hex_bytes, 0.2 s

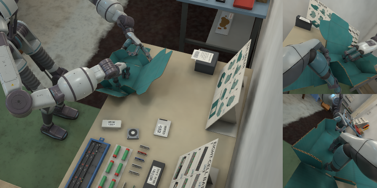R -152 1508 1261, 15 99 -4, 35 -2 94, 55, tips 22 20 153, 30 96 155, 6 95 154. L -111 1508 1427, -32 50 -80, -91 7 41, 119, tips 23 32 144, 28 -37 107, 6 -189 126. Base. Camera 2352, -2 79 61, 100 3 0

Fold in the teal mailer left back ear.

80080080080080080072C80080080080080080080080080089F8068D57F280B7EF0008008008008007F37D4800800800800800800
